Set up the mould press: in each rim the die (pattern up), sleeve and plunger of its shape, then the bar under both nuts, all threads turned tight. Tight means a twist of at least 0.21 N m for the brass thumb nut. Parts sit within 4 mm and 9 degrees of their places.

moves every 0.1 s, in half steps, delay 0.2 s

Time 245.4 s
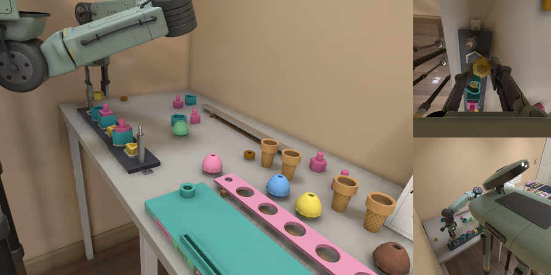C524 R407570496500600500580500560035e479501441

R500514500
hold
hold
hold
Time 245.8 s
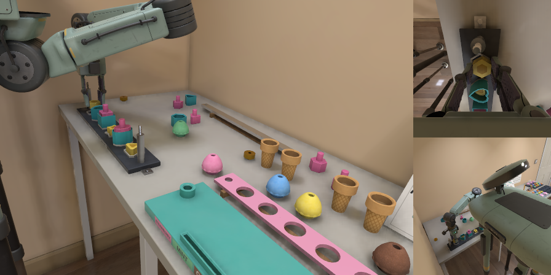C524 R405577494500600499582501557035e479503443

hold
R497510495500502500500
R495518489
R496522490
R499518498
R500512500
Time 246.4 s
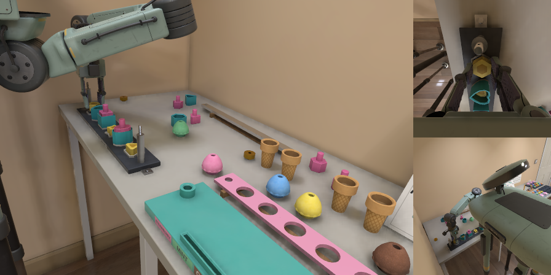C524 R405579493500600499582501557035e479503443

hold
hold
R500500500500500500511
hold
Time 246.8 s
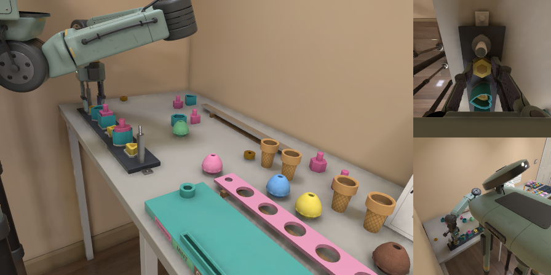C524 R405581492500600500582501557035e479504444

hold
hold
R500498500
R500486500
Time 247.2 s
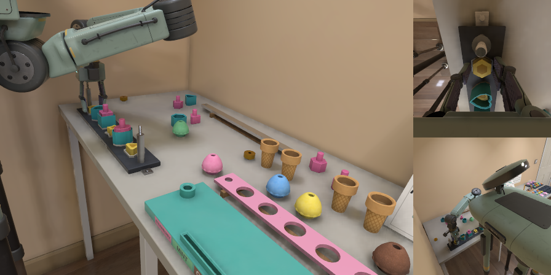C524 R405581492500600499582501557046e479504444

R501470502500500500512
R508452505500496500500
R520442513500488500500
R548446531500472500500
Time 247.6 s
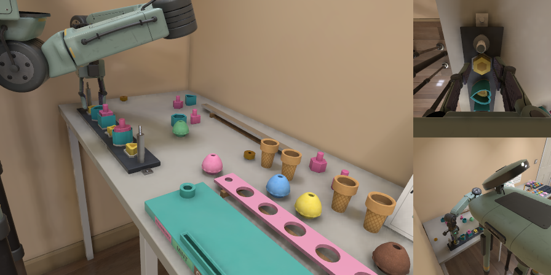C524 R405577492500600499582501557048e479503443

R574458550500456500500
R597470564500442500500
R604482567500436500500
R609490571499434498500
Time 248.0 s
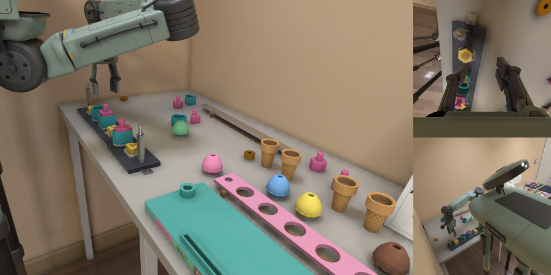C524 R417566500499600500566501575058e481503437

R610496572499434498500
R611498574501432497500
R608500573502432499500
R611500574502432499500
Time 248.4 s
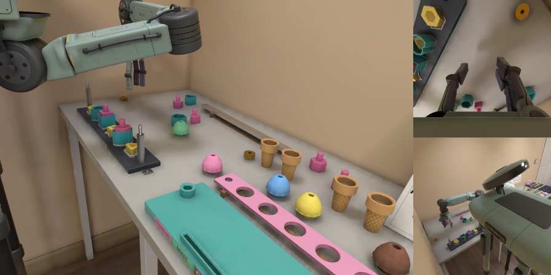C524 R439564515499600499525502597058e483511437

R610504572501434497500
R611506574501432497500
R607510572501434497500
R602518568503438498500
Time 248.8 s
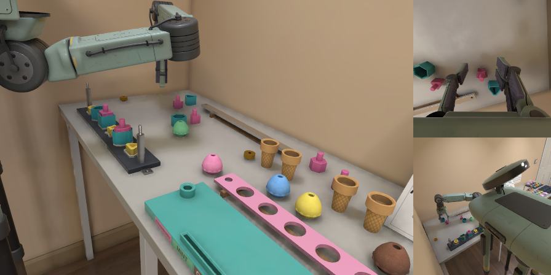C524 R462564530499600498476501597058e483516442

R588526560503446498500
R564536545502460496500
R543542530501472497500
R522540517501486497500
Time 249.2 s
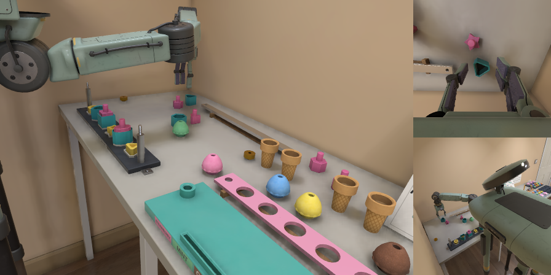C524 R482568543499600499439500579058e479520453

R507528507
R499514503
R498506501502500499500
R500502500
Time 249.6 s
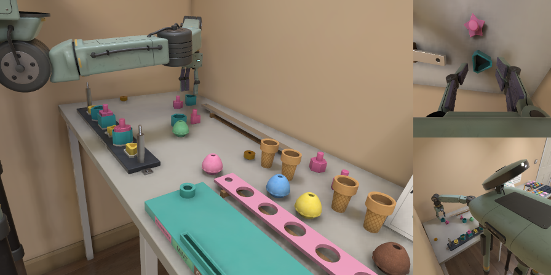C524 R486575546500600499432501573058e478523457

hold
hold
hold
R500516500
R500530500
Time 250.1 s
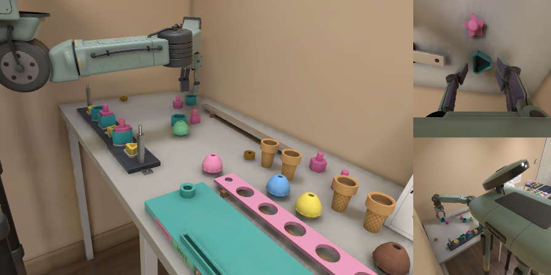C524 R486576546500600499432501573058e478524456

R502534499
R500526500
R499514498
R498508501
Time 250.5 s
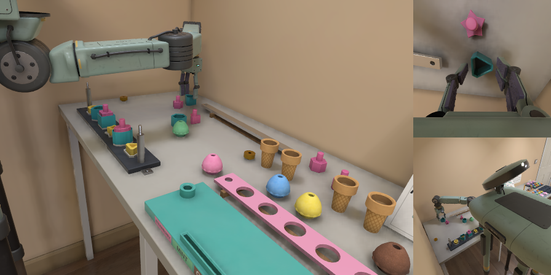C524 R486580546500600499432501573058e479526456

R500502500
hold
R500500500500500500460
R500500500500500500460
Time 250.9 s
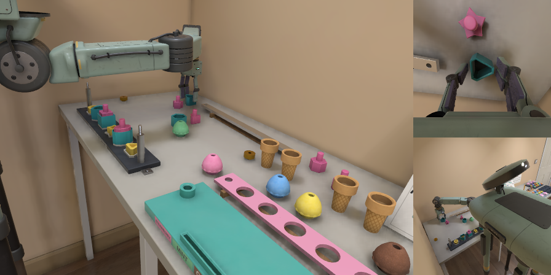C524 R486583546500600499432501573058e479527456

R500502500500500500460
R500500500500500500460
R500500500500500500460
R500500500500500500490
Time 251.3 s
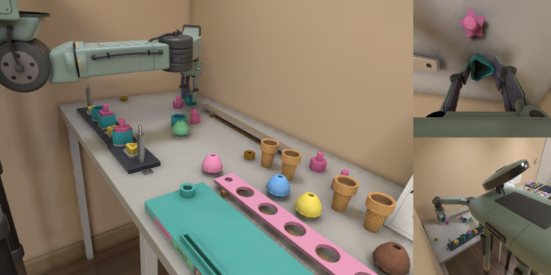C524 R486583546500600499432501573044e479527456

R500500500500500500490
R500500500500500500490
hold
hold
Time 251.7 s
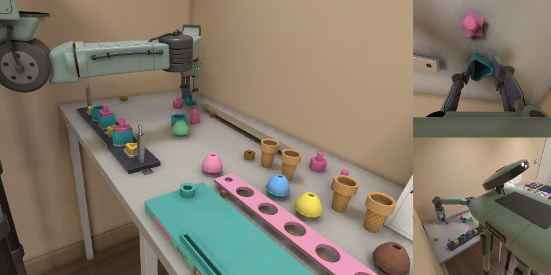C524 R486583545500600499432501573043e479527456

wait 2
R500488500
R499472498
R491450494
R483436487
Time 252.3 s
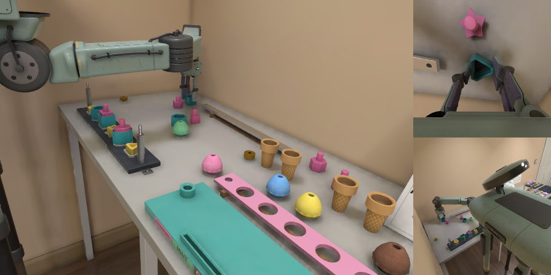C524 R486582545500600499432501573043e479527456

R467428474
R455434462
R454448461
R459462465
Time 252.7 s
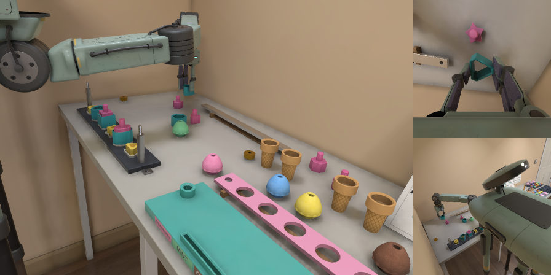C524 R482570543501600500432501573043e479520453

R468476475
R480486484
R490494492
hold
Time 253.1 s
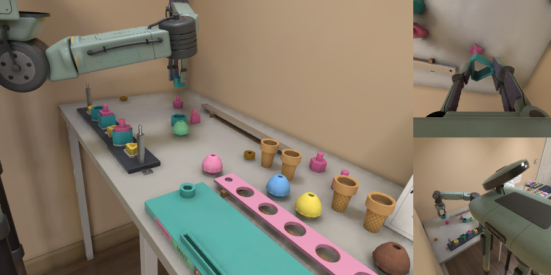C524 R474561536501600500432501573043e481516447

hold
hold
B499499500
B499495500
B499490500
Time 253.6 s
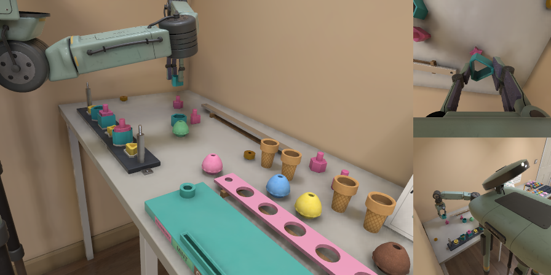C524 R472560535500600499432501573043e481516447

B498485500
B497480500
B497475500
B496470501
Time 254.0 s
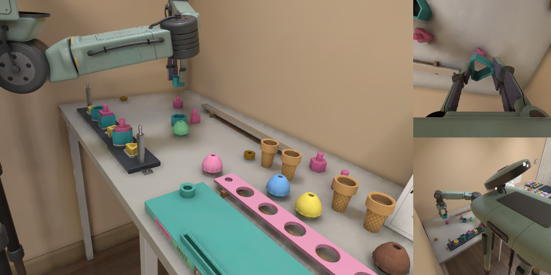C524 R474560531500600499432501573043e483516443

B496467501
B495464500
B495462500
B494459500
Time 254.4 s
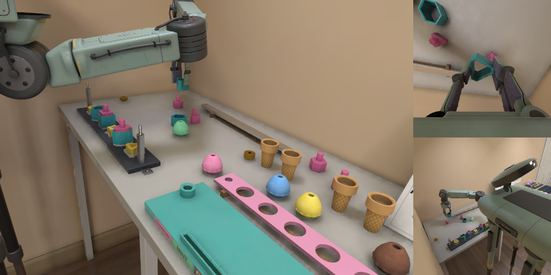C524 R479560521500600499432501573043e488516433

B494456501
B494456501
B494456501
B494456500
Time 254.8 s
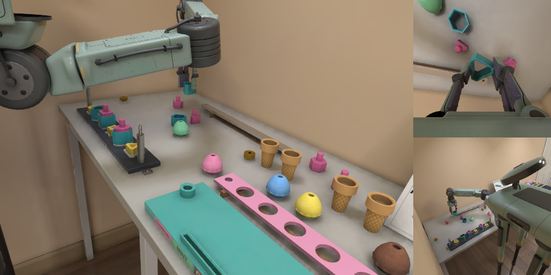C524 R487560505500600499432501573043e496516418

B494456500
B495458500
B495460501
B495463501
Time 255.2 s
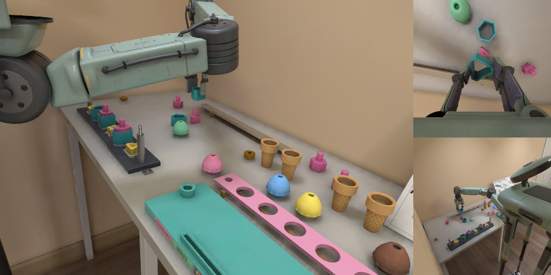C524 R495560489500600499432501573043e504516401

B495467501
B496470500
B497474500
B497478500
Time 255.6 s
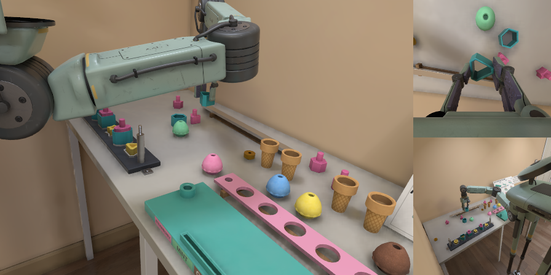C524 R502560475500600499431501573043e512516387

B498483500
B498488500
B499493500
hold
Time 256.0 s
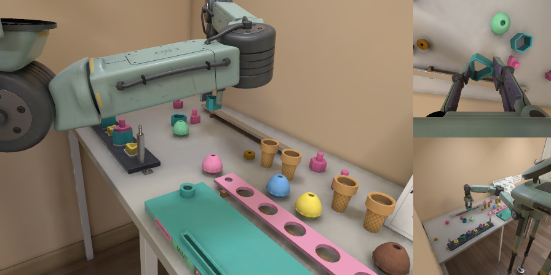C524 R507560467500600499431501573043e516516379

hold
hold
hold
R500498500
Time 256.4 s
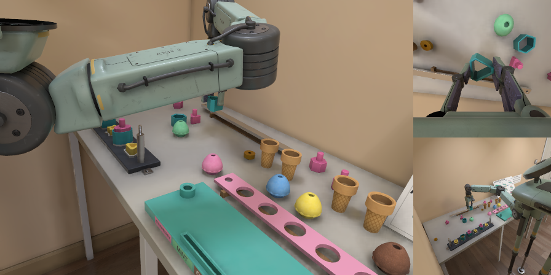C524 R508560465500600499431501573043e517516377

hold
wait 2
R490500492500508500500
R479500482500520500500
R465498470500534500500
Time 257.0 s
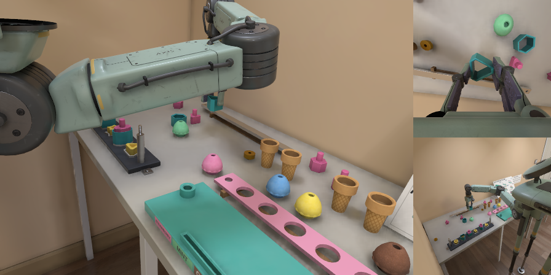C524 R507560465500600499432501573043e517515377

R451498460500546500500
R435498449500560500500
R423498437499572503500
R420498432499576503500
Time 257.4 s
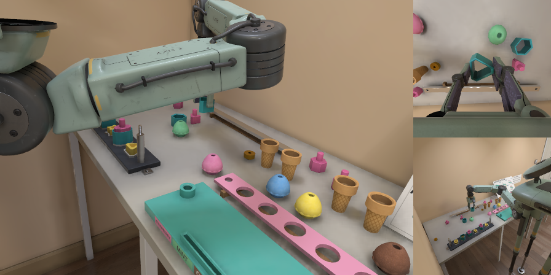C524 R499560458501600500455501589043e518514373

R416500430499580503500
R416500435498578501500
R416500435498578501500
R415504433499580503500
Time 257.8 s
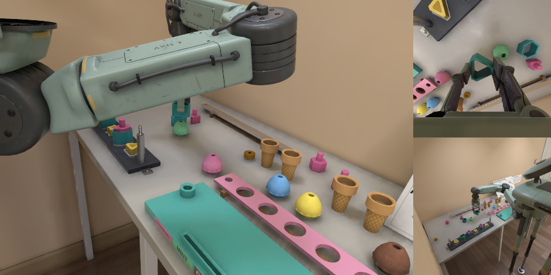C524 R482560444500600500508500600043e519510364

R418508433499578503500
R423514437499572503500e494482487
R433522445498562501500e503506498
R448534459499548503500e504510502
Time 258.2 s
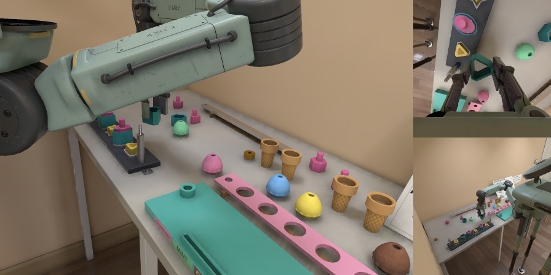C524 R465561430500600500560500580043e518502358

R464540473499534503500e502506503
R483536487
R495526496500504500500
R500514500
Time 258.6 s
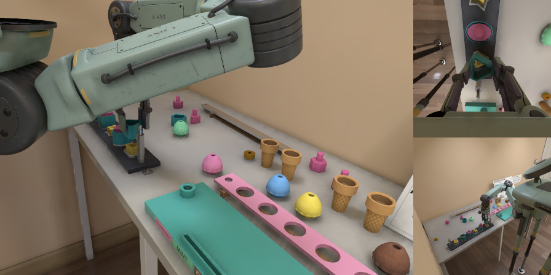C524 R455568422499600499582501558043e518502358

hold
hold
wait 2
R504510495
R506520491
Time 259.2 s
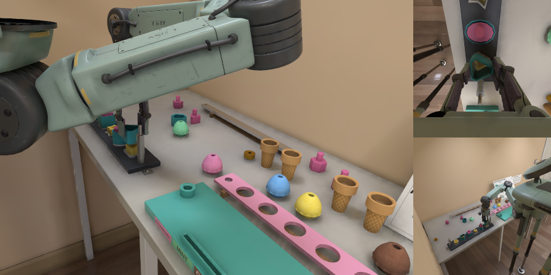C524 R455570422499600500582501557043e518503358

R505524492
R501524497
R500522500
R500520500
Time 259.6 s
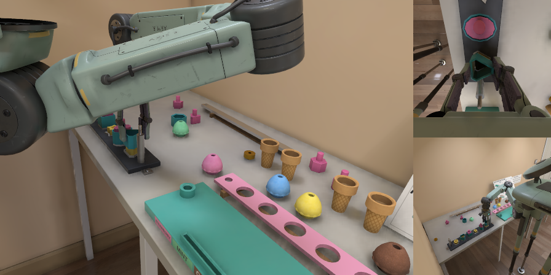C524 R456574421499600500582501557043e519505357

R500512500
hold
hold
hold
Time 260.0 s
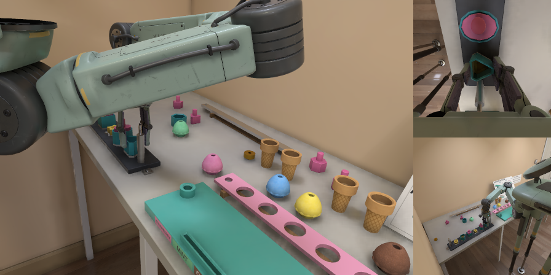C524 R456578421499600500582501557043e519506358

R500500500500502500511
hold
hold
hold
hold
